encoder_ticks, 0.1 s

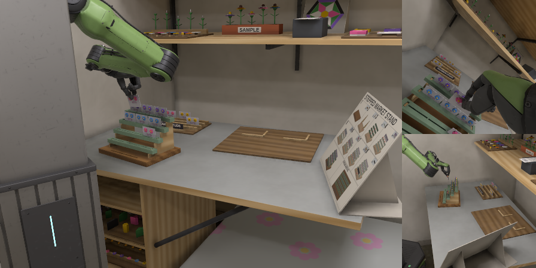R joints -19 53 132 -110 88, 323 -445 244, -4 -24 -97, 33 -92 21, 0, tips 21 42 124, 21 54 125, 6 34 78, -10 33 67. Torso joints 833. Base. Camera -1136 131 559, 82 -50 -30, -53 -85 -3
1831,2652,3550,794,3052,0,21,42,124,21,54,125,6,34,78,-10,33,67,833,0,0,2048

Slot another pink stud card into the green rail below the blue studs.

1823,2634,3516,838,3054,0,22,45,122,21,51,123,6,34,78,-10,33,67,833,0,0,2048
